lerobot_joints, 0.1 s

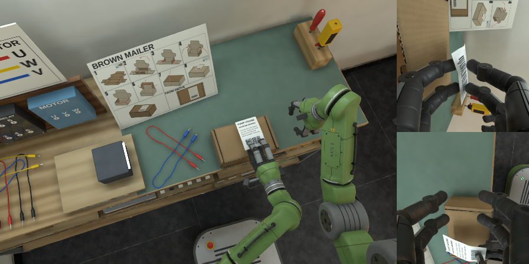R joints 8 -23 80 67 122 147 -68, 498 -252 185, 20 0 -98, -98 -1 -20, 40, tips 19 -28 147, 18 28 146, -18 28 146, -18 -28 147. L joints -65 -18 30 87 86 83 50, 465 -93 139, 97 2 -26, 26 0 97, 9, tips 18 12 144, 18 -14 144, -18 -10 144, -18 11 144. Torso joints 771. Base. Camera 259 161 1092, 30 -8 -95, -26 -97 0
{"right_j1.pos": 8.3, "right_j2.pos": -22.6, "right_j3.pos": 79.7, "right_j4.pos": 67.0, "right_j5.pos": 122.2, "right_j6.pos": 147.3, "right_j7.pos": -67.5, "right_grip.pos": 32, "right_thumb_x.pos": 18.6, "right_thumb_y.pos": -27.6, "right_thumb_z.pos": 146.9, "right_index_x.pos": 18.4, "right_index_y.pos": 28.1, "right_index_z.pos": 146.4, "right_middle_x.pos": -18.4, "right_middle_y.pos": 28.0, "right_middle_z.pos": 146.3, "right_ring_x.pos": -18.4, "right_ring_y.pos": -28.0, "right_ring_z.pos": 146.8, "left_j1.pos": -64.5, "left_j2.pos": -17.7, "left_j3.pos": 30.1, "left_j4.pos": 87.0, "left_j5.pos": 86.2, "left_j6.pos": 82.6, "left_j7.pos": 50.0, "left_grip.pos": 7, "left_thumb_x.pos": 18.5, "left_thumb_y.pos": 11.6, "left_thumb_z.pos": 144.3, "left_index_x.pos": 18.4, "left_index_y.pos": -13.8, "left_index_z.pos": 144.4, "left_middle_x.pos": -18.4, "left_middle_y.pos": -10.3, "left_middle_z.pos": 144.1, "left_ring_x.pos": -18.4, "left_ring_y.pos": 10.9, "left_ring_z.pos": 143.9, "t1.pos": 771.3, "forward.pos": 0.0, "left.pos": 0.0, "turn_left.pos": 0.0}

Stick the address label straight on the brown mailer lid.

{"right_j1.pos": 8.3, "right_j2.pos": -22.6, "right_j3.pos": 79.7, "right_j4.pos": 67.0, "right_j5.pos": 122.2, "right_j6.pos": 147.3, "right_j7.pos": -67.5, "right_grip.pos": 32, "right_thumb_x.pos": 18.6, "right_thumb_y.pos": -27.8, "right_thumb_z.pos": 146.9, "right_index_x.pos": 18.4, "right_index_y.pos": 28.2, "right_index_z.pos": 146.3, "right_middle_x.pos": -18.4, "right_middle_y.pos": 28.2, "right_middle_z.pos": 146.3, "right_ring_x.pos": -18.4, "right_ring_y.pos": -27.5, "right_ring_z.pos": 146.8, "left_j1.pos": -64.1, "left_j2.pos": -17.0, "left_j3.pos": 28.4, "left_j4.pos": 85.3, "left_j5.pos": 86.4, "left_j6.pos": 80.5, "left_j7.pos": 52.9, "left_grip.pos": 5, "left_thumb_x.pos": 18.4, "left_thumb_y.pos": 9.6, "left_thumb_z.pos": 144.3, "left_index_x.pos": 18.4, "left_index_y.pos": -12.4, "left_index_z.pos": 144.5, "left_middle_x.pos": -18.4, "left_middle_y.pos": -8.9, "left_middle_z.pos": 144.1, "left_ring_x.pos": -18.4, "left_ring_y.pos": 8.9, "left_ring_z.pos": 143.9, "t1.pos": 771.3, "forward.pos": 0.0, "left.pos": -0.1, "turn_left.pos": 0.0}
